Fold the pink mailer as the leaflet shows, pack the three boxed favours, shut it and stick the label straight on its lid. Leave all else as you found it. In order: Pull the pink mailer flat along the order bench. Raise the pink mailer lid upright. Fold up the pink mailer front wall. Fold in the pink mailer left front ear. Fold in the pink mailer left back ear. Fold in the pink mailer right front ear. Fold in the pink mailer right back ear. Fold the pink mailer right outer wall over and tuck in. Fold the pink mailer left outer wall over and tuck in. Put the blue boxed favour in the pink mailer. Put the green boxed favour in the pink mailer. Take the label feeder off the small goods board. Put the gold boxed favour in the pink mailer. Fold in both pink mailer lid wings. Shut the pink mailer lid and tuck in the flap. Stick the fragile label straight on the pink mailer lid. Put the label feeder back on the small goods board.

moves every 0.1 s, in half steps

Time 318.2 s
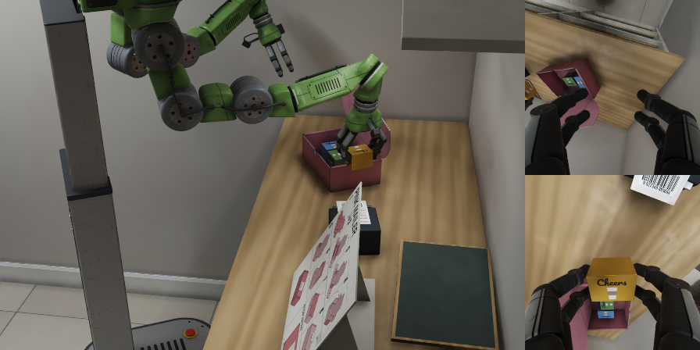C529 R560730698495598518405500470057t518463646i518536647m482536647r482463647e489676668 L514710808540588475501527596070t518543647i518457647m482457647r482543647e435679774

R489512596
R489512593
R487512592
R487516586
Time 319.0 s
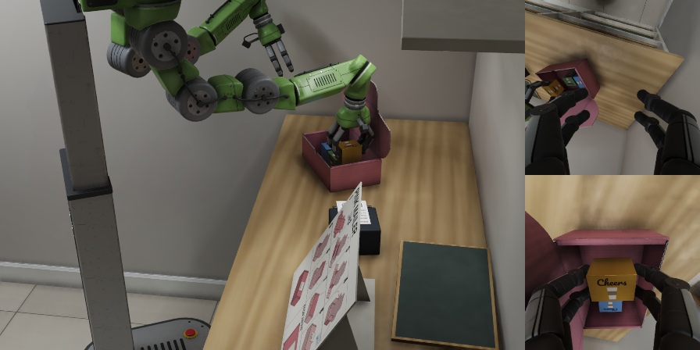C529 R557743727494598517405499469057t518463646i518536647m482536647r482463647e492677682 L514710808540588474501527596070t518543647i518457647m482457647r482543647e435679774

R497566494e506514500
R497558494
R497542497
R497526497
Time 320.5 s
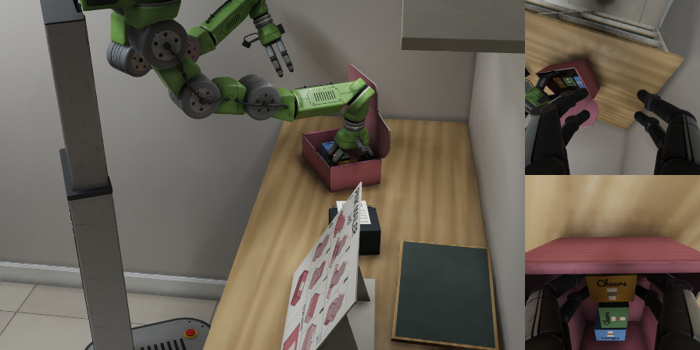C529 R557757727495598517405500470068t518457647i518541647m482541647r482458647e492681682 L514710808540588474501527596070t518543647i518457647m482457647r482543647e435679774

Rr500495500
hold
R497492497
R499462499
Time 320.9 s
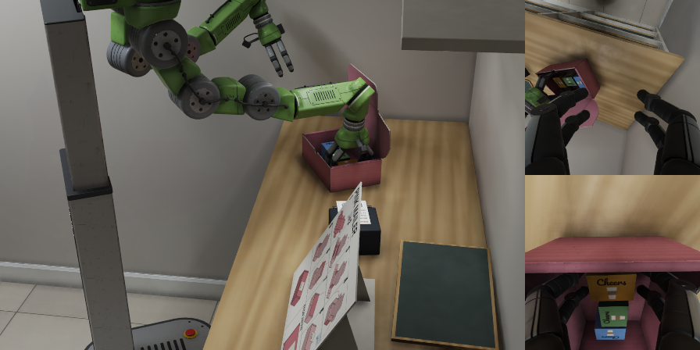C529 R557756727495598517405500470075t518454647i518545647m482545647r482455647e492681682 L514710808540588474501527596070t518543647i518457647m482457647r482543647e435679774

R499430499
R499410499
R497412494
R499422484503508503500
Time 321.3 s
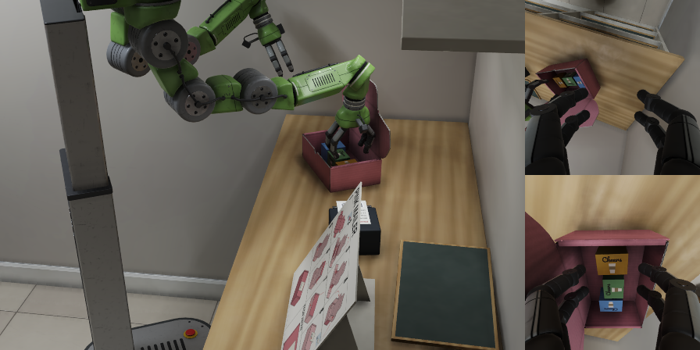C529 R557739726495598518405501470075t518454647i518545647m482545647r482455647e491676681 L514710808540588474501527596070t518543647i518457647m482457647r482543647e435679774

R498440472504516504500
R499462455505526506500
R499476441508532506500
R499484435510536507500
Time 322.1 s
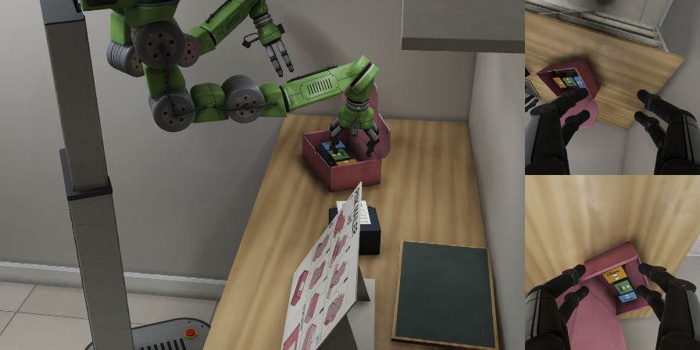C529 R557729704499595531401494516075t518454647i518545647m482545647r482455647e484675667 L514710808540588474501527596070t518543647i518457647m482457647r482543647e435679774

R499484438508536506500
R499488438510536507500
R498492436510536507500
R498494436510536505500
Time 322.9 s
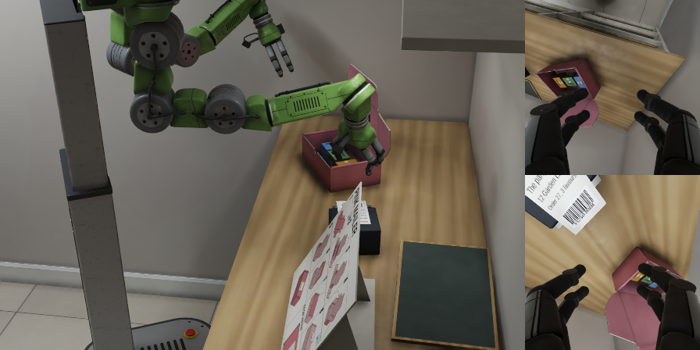C529 R558725679511591541424481562075t518454647i518545647m482545647r482455647e475676655 L514710808540588474501527596070t518543647i518457647m482457647r482543647e435679774

R498494439508536506500
R498494439510536505500
R498494442510534505500
R497496462506522503500
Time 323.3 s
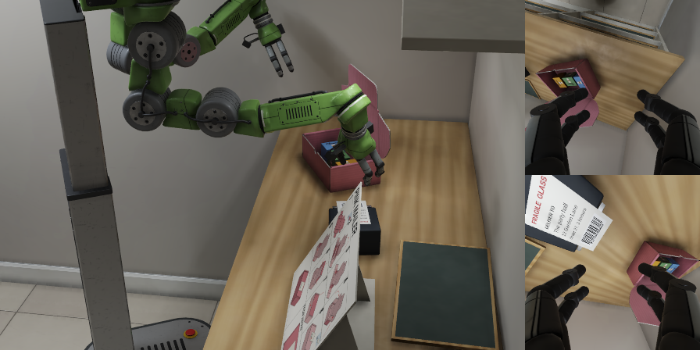C529 R558724668517588544441474576075t518454647i518545647m482545647r482455647e471676650 L514710808540588475501527596070t518543647i518457647m482457647r482543647e435679774

hold
hold
hold
hold
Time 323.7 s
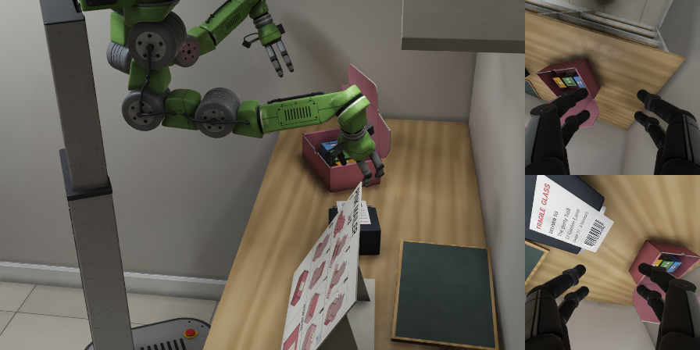C529 R558724666518588543444473578075t518454647i518545647m482545647r482455647e470676650 L514710808540588475501527596070t518543647i518457647m482457647r482543647e435679774

R499500499
R500500497
hold
hold
hold
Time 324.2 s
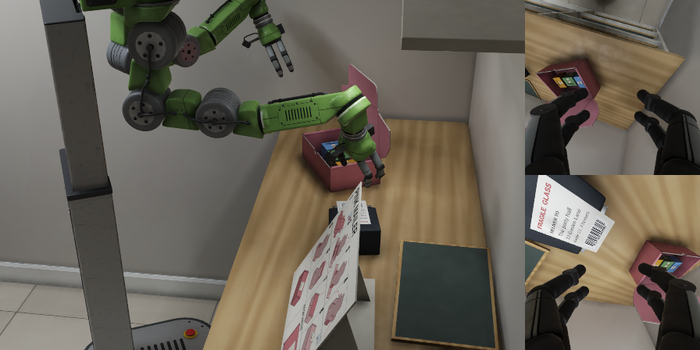C529 R558724666518588543444473578075t518454647i518545647m482545647r482455647e471676650 L514710808540588475501527596070t518543647i518457647m482457647r482543647e435679774

R513492523502480490500t500506500i500495500m500495500r500505500 L524502491503520492500t500495500i500505500m500506500r500494500
R530486546505460482500t500511500i500489500m500489500r500511500 L551506482508540482500t500489500i500511500m500511500r500489500
R538484558506452478500t500512500i500488500m500488500r500512500 L566508477509548478500t500488500i500512500m500512500r500488500
R541484558506450478500t500512500i500488500m500488500r500512500 L569508477509550478500t500488500i500512500m500512500r500488500
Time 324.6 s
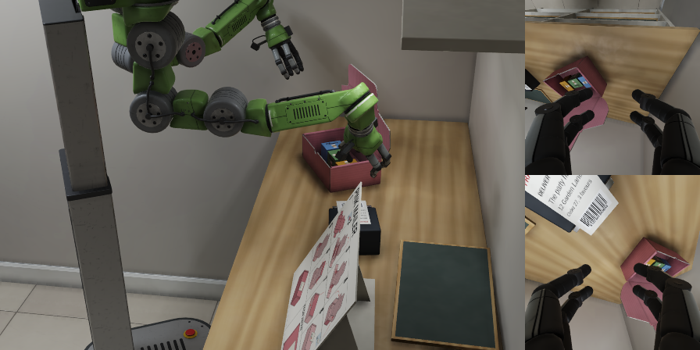C529 R562723672517586548428477566061t518462647i518539647m482539647r482461647e477676651 L520711805542586470521523595056t518535647i518464647m482464647r482536647e440680776

R539482556506450475500t500511500i500488500m500488500r500512500 L567506475508550476500t500496499i500506499m500506499r500494499
R538480555506452475500t500504499i500494499m500494499r500506499 L564504475508548476500t500485496i500522494m500522494r500478494
R535480555506452475500t500502500i500498500m500498500r500502500 L560504476508548476500t500497500i500504500m500503500r500497500
R535480555506452475500t500501500i500498500m500499500r500502500 L562504475509548475500t500490498i500513497m500513497r500487497
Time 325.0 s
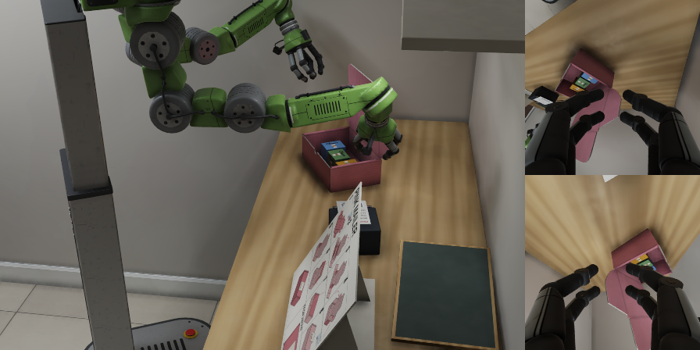C529 R572719686511581558405491531039t518472646i518527647m482527646r482473646e487674653 L537713800542581458559511580023t518521645i518482644m482482644r482518644e450679781

R536482556506452478500t500506499i500493498m500493498r500507498 L563506476509548475500t500504502i500494503m500493503r500507503
R535482555506454478500t500502500i500498500m500498500r500502500 L564506478509548478500i500494502m500494502
R531484545506462480500t500503499i500496499m500496499r500504499 L556504480509542480500
R522488532505472485500t500499501i500502501m500501501r500499501 L543502484506532483500i500497500
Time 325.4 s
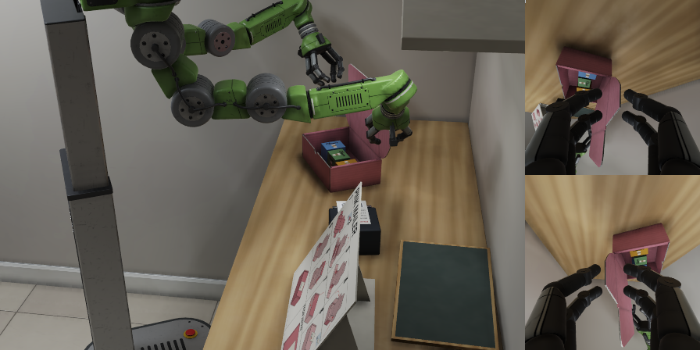C529 R579716696504577564400504501032t518476646i518524646m482524646r482476646e500669656 L549714795539577450581497558030t518523646i518477647m482477647r482523647e461674784

R508492517502486490500 L520500489505518490500t500501500m500499500r500501500
L503496494502506496500
R493496498
R494496497500500500500
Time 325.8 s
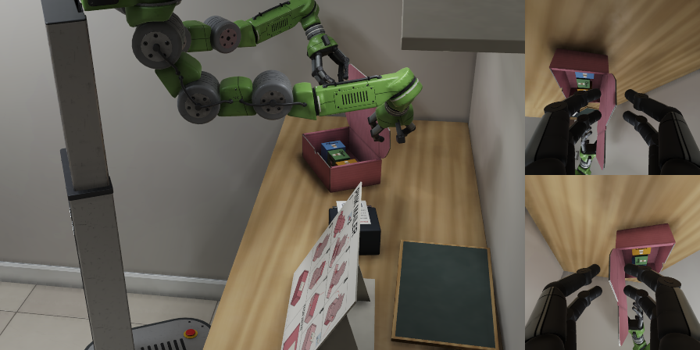C529 R581715699502576565401509492034t518475647i518525647m482525647r482476647e502669657 L553714793537576447587491548033t518525647i518476646m482475647r482525647e464673785

hold
hold
hold
hold
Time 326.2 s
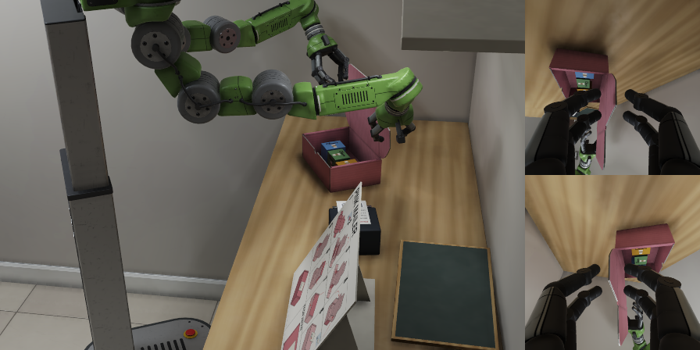C529 R581715699502576565401509492034t518475647i518525647m482525647r482476647e502668657 L553715794537576447587491548033t518525647i518476646m482475647r482525647e464673785

hold
hold
R496496498 L494498500
R496496498 L496498501
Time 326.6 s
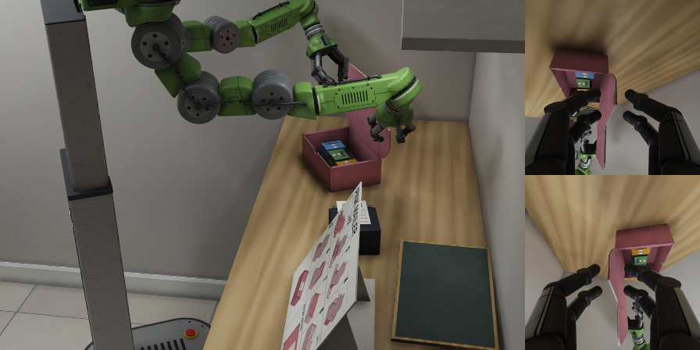C529 R581715699502576565401509492034t518475647i518525647m482525647r482476647e502668656 L553714794537576447587491548033t518525647i518476646m482475647r482525647e464673785

hold
hold
hold
R497520517 L506520483
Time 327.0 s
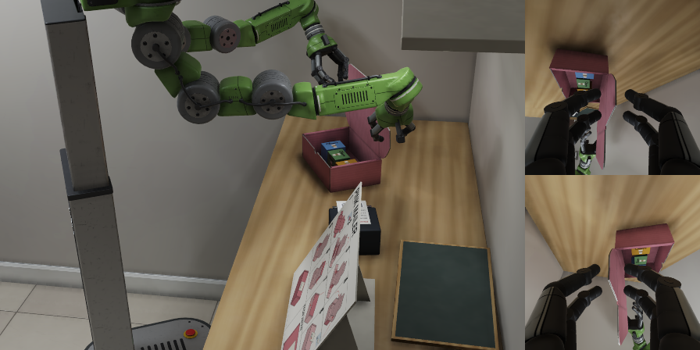C529 R581715699502576565401509492034t518475647i518525647m482525647r482476647e502668656 L553715794537576447587491548033t518525647i518476646m482475647r482525647e464673785

R496542537 L517542468501500499500
R496556545 L521556458
R499550542500500497500 L522550462500500497500
R496532525 L512530475
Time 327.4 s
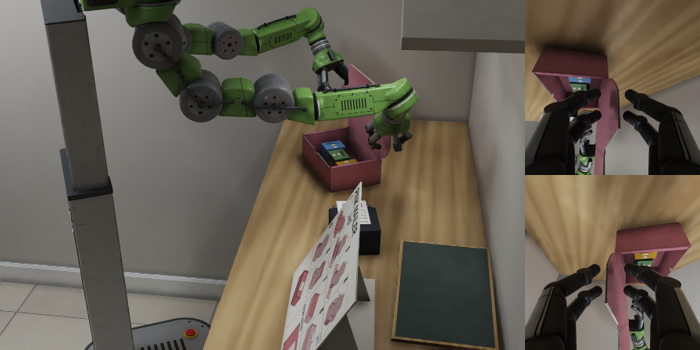C529 R581726708502576565401509492034t518475647i518525647m482525647r482476647e502672660 L558726786538576447587491548033t518525647i518476646m482475647r482525647e466676782

R495510510 L502508490
L496498498
hold
hold
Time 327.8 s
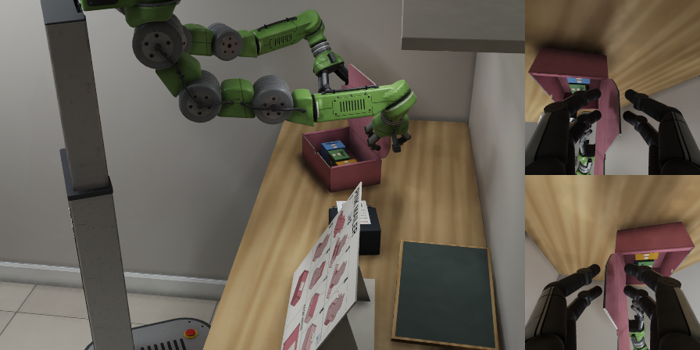C529 R580726709502576565401510492034t518475647i518525647m482525647r482476647e502673661 L558726786538576447587490548033t518525647i518476646m482475647r482525647e466677781

hold
hold
R500498500 L499498499
R500498500 L499498499
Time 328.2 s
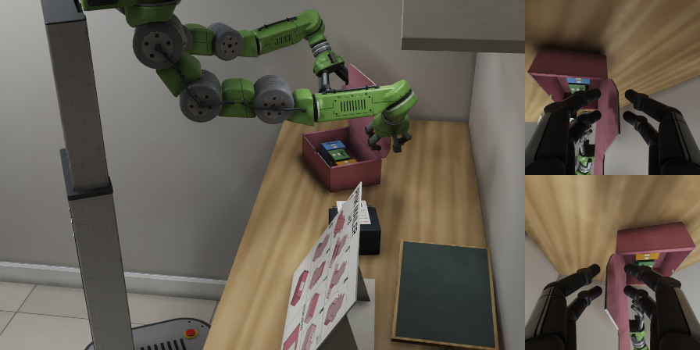C529 R581726709502576565401510492034t518475647i518525647m482525647r482476647e502673661 L558726786538576447587490548033t518525647i518476646m482475647r482525647e466677781

L499498499
hold
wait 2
Rt500506500i500495500m500495500r500505500 Lt500495500i500505500m500505500r500495500
hold
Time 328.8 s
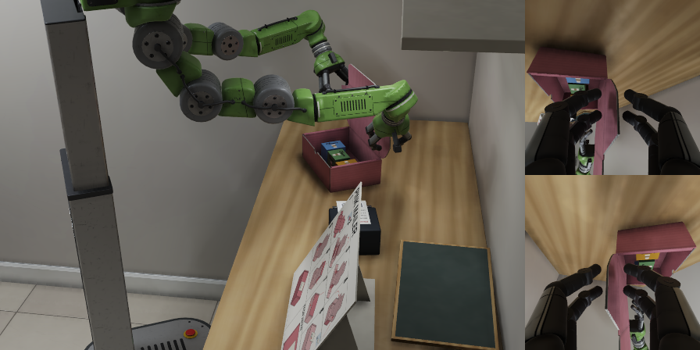C529 R581726709502576565401510492029t518478647i518523647m482523647r482478647e502673661 L558726786538576447587490548029t518522647i518478646m482477647r482523647e466677781

Rt500506500i500495500m500495500r500505500 Lt500495500m500505500r500495500
Rt500506500i500495500m500495500r500505500 Lt500495500i500505500m500505500r500494500
Rt500506500i500495500m500495500r500505500 Lt500495500i500505500m500505500r500494500
Rt500506500i500495500m500495500r500505500 Lt500495500i500505500m500505500r500494500
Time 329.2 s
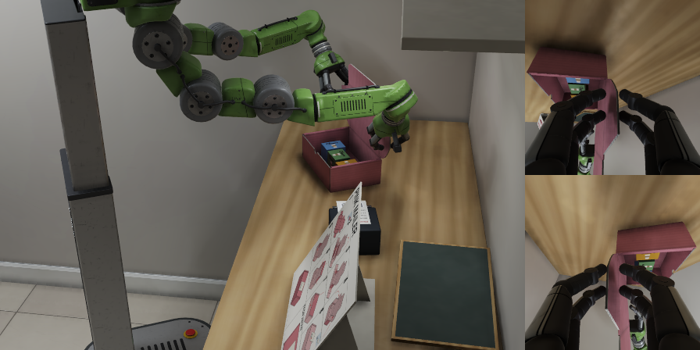C529 R581726709502576565401510492015t518486647i518517647m482517647r482484647e502673661 L558726786538576447587490548017t518516647i518483646m482483647r482516647e466677781

Rt500506500i500495500m500495500r500505500 Lt500495500i500505500m500505500r500494500
Rt500506500i500495500m500495500r500505500 Lt500495500i500505500m500505500r500494500
Rt500506500i500495500m500495500r500505500 Lt500495500i500505500m500505500r500494500
Rt500501500i500495500m500499500r500505500 Lt500499500i500505500m500501500r500494500
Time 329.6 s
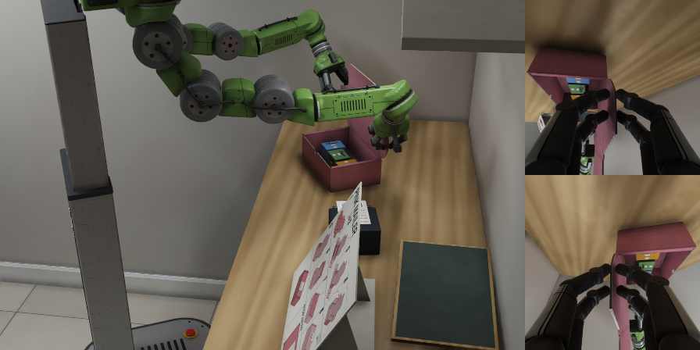C529 R581726709502576565401510492005t518492647i518512647m482513647r482489647e502673661 L558726786538576447587490548007t518511647i518488647m482487647r482510647e466677781

Ri500495500r500505500 Lt500501500i500505500r500494500
Rt500499499i500495500r500505500 Li500505500m500500499
Rt500503499i500499499m500498499r500501499 Lt500499500i500503500m500502499r500498499
Rt500508496i500493496m500490496r500507496 Lt500493498i500506497m500510497r500492496
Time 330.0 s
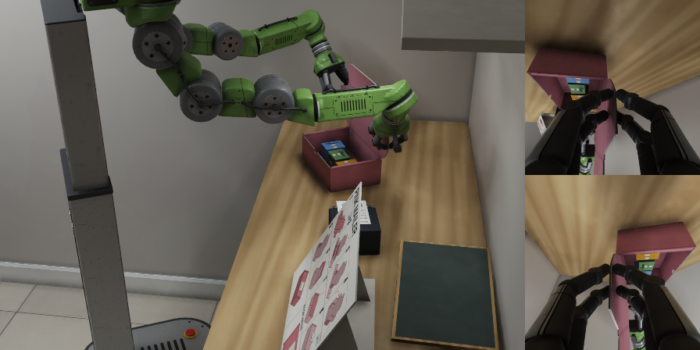C529 R581726709502576565401510492001t518491647i518508647m482512647r482494647e502673661 L558726786538576447587490548003t518512647i518493647m482487647r482505647e466677781

Rt500513494i500486493m500483493r500513493 Lt500488495i500513493m500517493r500485492
Rt500515493i500481491m500480491r500517491 Lt500486493i500518490m500521490r500481489
R492498497501508501500i500482491 L492498497500494500500
R483500497503522503500 L483498494499484501500
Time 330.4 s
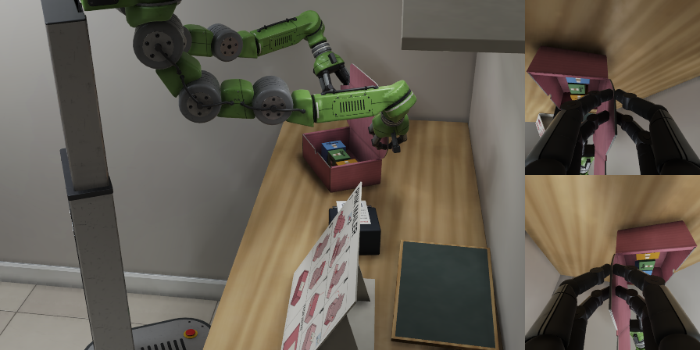C529 R581726709503576565401510494000t518493646i518507646m482510646r482496645e501674661 L558726786539576447586490549000t518508646i518495646m482490646r482504646e466677781

R473500495503534503500 L475498491497474503500t500489495
R469498496503538503500 L472498488496466501500
R470498501503540503500 L475498485496462501500
R473498503503540506500 L478498482496462501500
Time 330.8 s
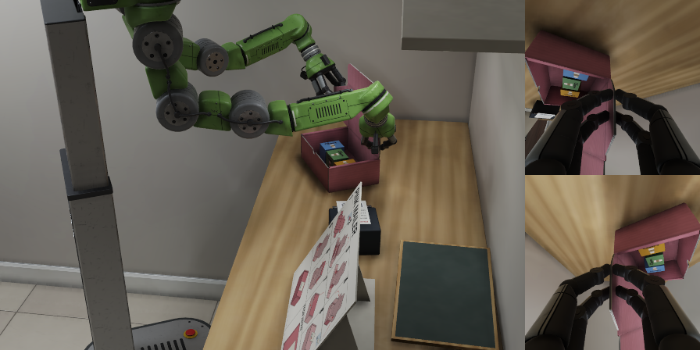C529 R575726708520575563403507523000t518493646i518506646m482510646r482496645e487682660 L553726784550575457571493570000t518508646i518495646m482490646r482504646e456687775

R474500508503540506500 L482500481496462501500
R476500512503540503500 L485500478496460501500
R477500513503540503500 L488500476496460501500
R477498516503540503500 L488498473496462501500
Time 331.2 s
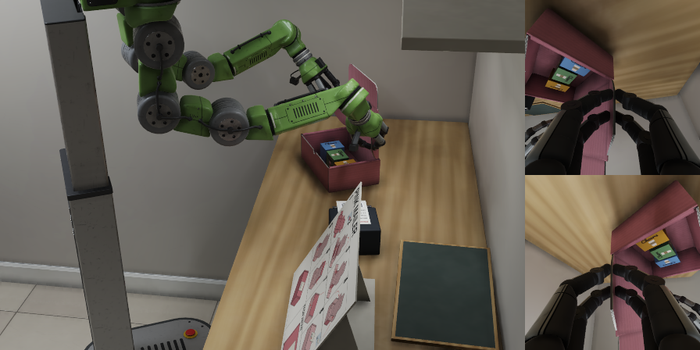C529 R572727710536575555413504550000t519493646i518507646m482509646r482495645e475688661 L551726780559575471548496588000t518508646i518495646m482491646r482505646e446694767

R478496521501540504500 L490496471499462501500
R478496523501540504500 L494498470499462501500m500516492r500481490
R481498526503538503500m500485492 L495498469499462501500
R484498526501538501500 L498498469497462503500
